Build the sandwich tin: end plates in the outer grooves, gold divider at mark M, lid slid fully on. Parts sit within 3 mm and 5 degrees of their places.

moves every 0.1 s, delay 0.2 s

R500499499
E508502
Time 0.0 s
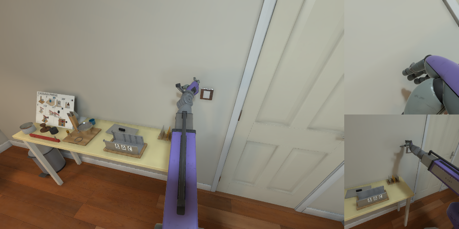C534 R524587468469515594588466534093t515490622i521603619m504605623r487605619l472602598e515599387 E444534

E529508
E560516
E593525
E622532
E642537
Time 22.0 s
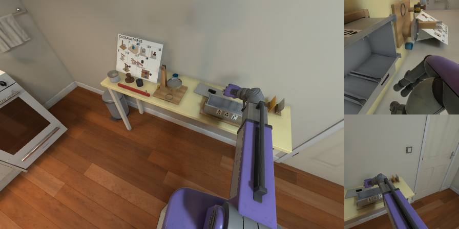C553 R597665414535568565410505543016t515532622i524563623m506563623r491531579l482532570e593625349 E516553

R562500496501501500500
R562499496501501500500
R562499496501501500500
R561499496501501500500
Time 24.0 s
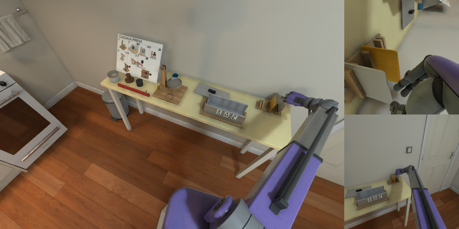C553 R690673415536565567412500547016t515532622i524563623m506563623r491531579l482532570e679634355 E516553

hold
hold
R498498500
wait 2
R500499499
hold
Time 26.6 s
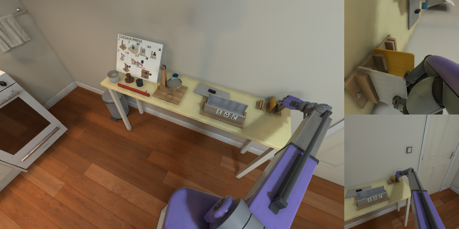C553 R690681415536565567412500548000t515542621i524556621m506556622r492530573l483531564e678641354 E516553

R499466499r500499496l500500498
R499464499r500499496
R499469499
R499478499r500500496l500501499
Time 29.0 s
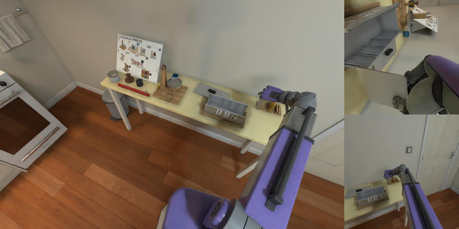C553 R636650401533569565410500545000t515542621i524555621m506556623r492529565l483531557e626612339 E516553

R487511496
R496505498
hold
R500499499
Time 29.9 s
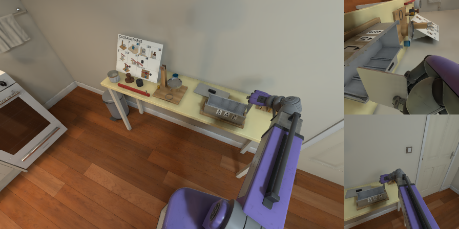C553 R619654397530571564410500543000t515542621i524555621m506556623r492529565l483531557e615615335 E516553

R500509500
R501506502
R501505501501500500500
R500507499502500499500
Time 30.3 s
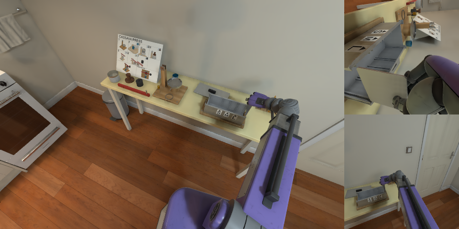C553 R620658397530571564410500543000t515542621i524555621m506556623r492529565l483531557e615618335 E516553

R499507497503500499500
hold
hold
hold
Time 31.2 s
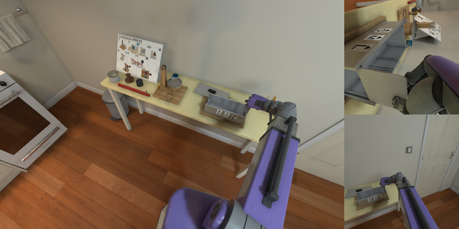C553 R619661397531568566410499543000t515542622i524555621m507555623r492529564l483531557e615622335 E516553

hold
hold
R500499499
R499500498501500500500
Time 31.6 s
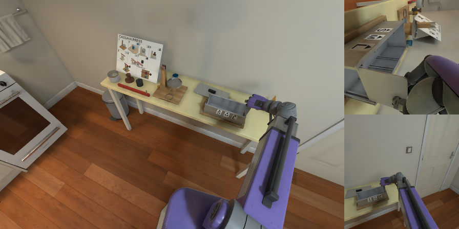C553 R620661398531568566410499543000t515541622i524554621m507555623r492529564l483531556e615622335 E516553

R498503496504501497500
R496508495508501495500
R496517495507501496500
R498525497503501499500
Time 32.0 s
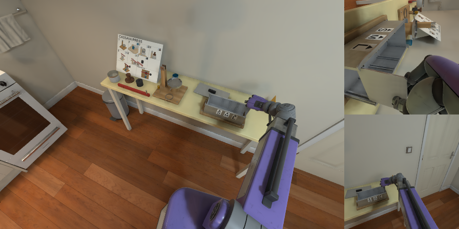C553 R619662397533566568410500543000t515541622i524554621m507555623r492529564l483531556e615623334 E516553

R500530499499501500500
R500530500498501501500
R500526499
R500520499499501501500t501510496i499496499m499494497
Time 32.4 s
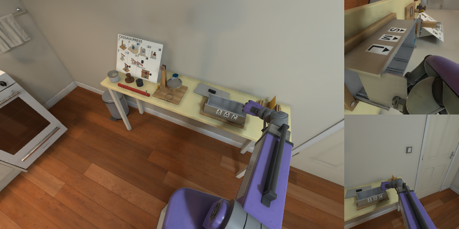C553 R619672396535562570410500545000t515541622i524554621m507555623r492529564l483531556e612632331 E516553

R500512499499501500500t500504499i500499500m500498499r500500499
R500507499499501500500t500499500i500501500m500501500r500500501
Rr499500500
Ri500501500m500501500r500500499
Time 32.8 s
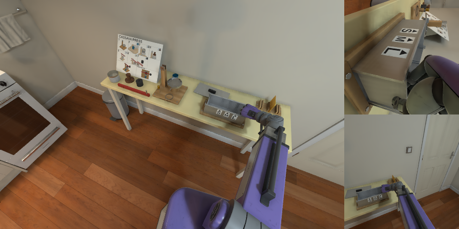C553 R619679396535564569411500546000t515540622i524555621m507555623r493529564l483531557e612638332 E516553

Rt500499500m500501500r500500499
Rt500497500i500503501m500503500
Rt500493500i500506502m500506500r500500503l500500502
Rt500493500i500507501m500507500r499501506l499500508
Rm499505500l499500506
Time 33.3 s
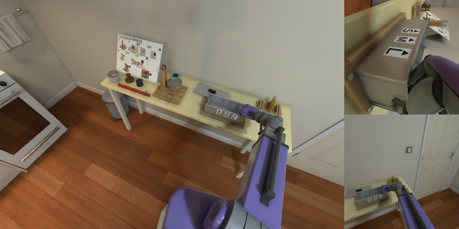C553 R619679396536564568411500546006t515538622i524558622m507558623r493529565l483531557e612639332 E516553

Rm499502500l499502507
Rr500501503l500501506
R500491500r500501503l500501506
R500476500r500501503
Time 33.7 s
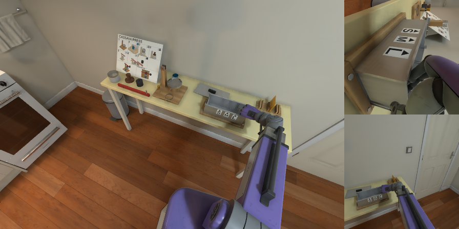C553 R619679396536564568411500546017t515532622i524564623m506564623r492530571l482531564e612639332 E516553

R507463502i500499500m500499500r499501503
R519457507t500501500r499501503l501501502
R533465514500501501500
R545479519499501501500r500500501
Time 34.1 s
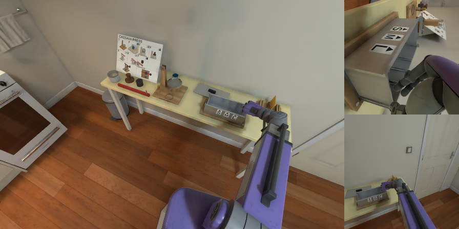C553 R620670397536564568411500546017t515531622i524563623m506564623r491531576l481532569e613633332 E516553

R552492522
R555498523499500500500l500500501
R555499523499501501500
R555499523
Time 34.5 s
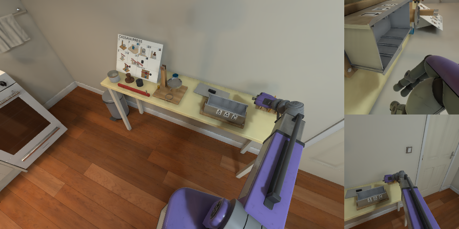C553 R638663404535565567411500547016t515532622i524563623m506563623r491532578l482532570e627625340 E516553

R555498523
R554498522499500500500
R553502521499501500500
R550510520499501500500
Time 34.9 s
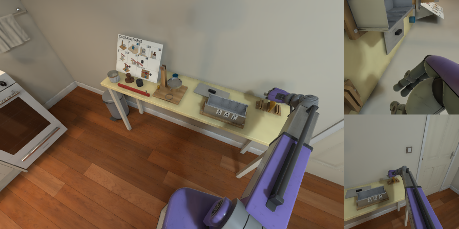C553 R659662414535567566412499547016t515532622i524563623m506563623r491531578l481532570e647625350 E516553

R539518516
R522524509
R508521503500501500500
R501513500
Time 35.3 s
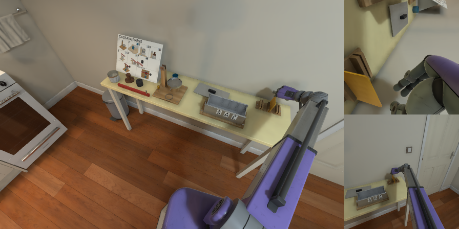C553 R677668421535568565412500547016t515532622i524563623m506563623r491531578l481532570e666627359 E516553

R500503499500500500500
hold
hold
hold
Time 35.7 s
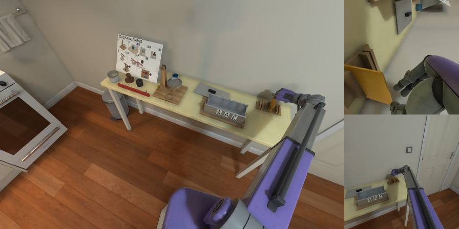C553 R678672421535568565412500548016t515532622i524563623m506563623r491531578l481532570e668633361 E516553

hold
R499498499
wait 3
R499507499
R499515498t500502500i500497500m500498500
R499521498t500505500i500494499m500494500
R500519498t500505500
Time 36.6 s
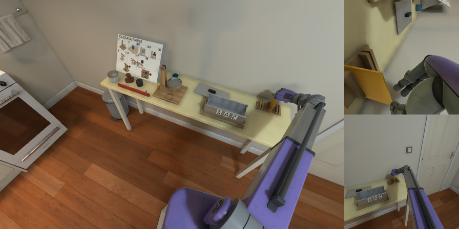C553 R678673421535568565412500548016t515532622i524563623m506563623r491531578l481532570e668633360 E516553

R500512499t500505500i500495499m500494500
R500504499t500504500i500495499m500494500
Rt500504500i500499500m500496500
Rt500504500m500500499
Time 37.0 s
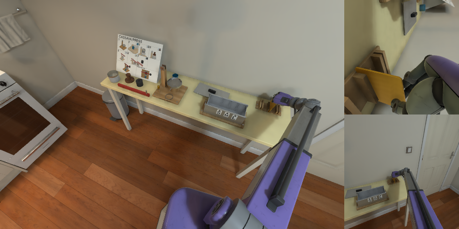C553 R678680421535568565412500548006t515537622i524557622m506558623r491531578l481532570e668640360 E516553

Rt500502498i499497499m500497498
Rt501507496i499494498m500493497r500499497l501500498
Rt502512494i498491497m499490496r500499496l502499496
Rt502514494m499490496r500499496
Rm499491496r500499496l502500496
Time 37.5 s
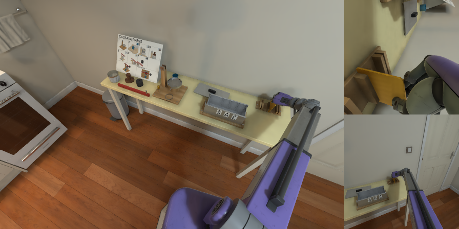C553 R678680421535568565412500548000t515540621i524555621m507555623r491531578l482532570e668640360 E516553

Rr500499496l502500496
Rr500499496l501500496
R500493499r500499496l501499496
R500484499r500499496l500499496
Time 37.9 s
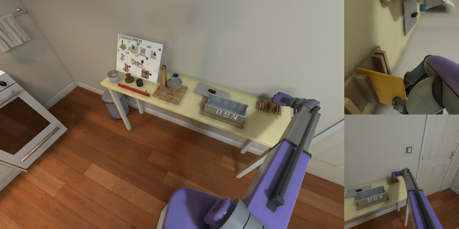C553 R677681421535568565412500548000t515541621i524554621m507554623r491530573l483531564e668640360 E516553

R500473499r500499496
R500466499r500499496l500500498
R499465499r500500496
R499468499
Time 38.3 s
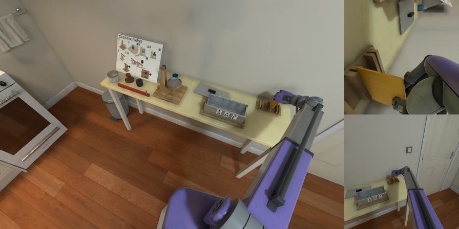C553 R678674421535568565412500548000t515541621i524554621m507554623r492528568l483530559e668636360 E516553

R499477499r500500497l501501499
R500488499
hold
hold
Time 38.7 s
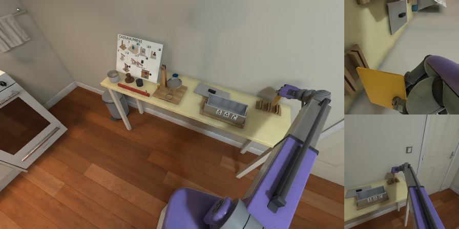C553 R677664421535568565412500548000t515541621i524554621m507554623r492528566l483531557e668626360 E516553

Rr500501497
R499496499
R498483499
R495469498
R481463496499499500500
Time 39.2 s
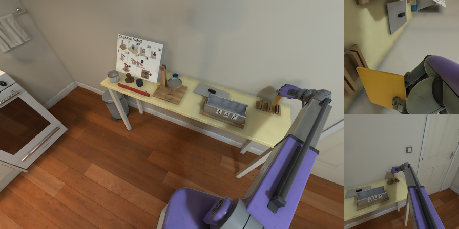C553 R678663421535568565412500548000t515541621i524554621m507554623r492529564l484531556e668625360 E516553

R465466494
R451478492499498500500
R444490490499498500500
R441497490498498500500t501513495l500500501
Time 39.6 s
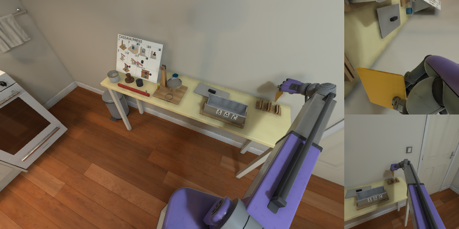C553 R671652420534568564412500547000t515541621i524554621m507554623r492529564l483531556e662614359 E516553

R441498490498498500500
R441498490498498500500
R441499490498498501500
R441499490498498501500
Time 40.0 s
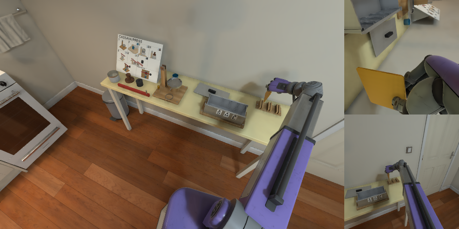C553 R649649416533570564411501545000t515540621i524554621m507554623r492529564l483531556e642611355 E516553

R442499490498498501500
R442499489498498501500
R441499490498498501500
R441499490498497500500
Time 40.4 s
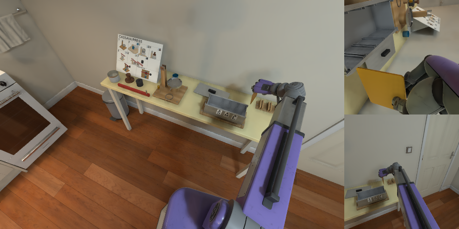C553 R626649413532571562410502543000t515540621i524554621m507554623r492529564l483531556e622611351 E516553

R443500490
R456507492499498501500
R472513495
R487511497
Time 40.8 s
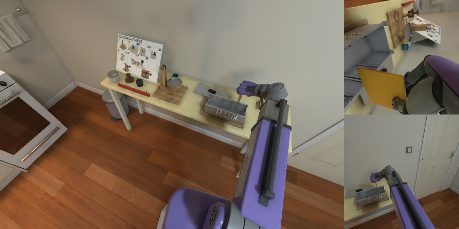C553 R603649409530573561409503541000t515540621i524554621m507554623r492529564l483531556e603610347 E516553

hold
hold
hold
hold
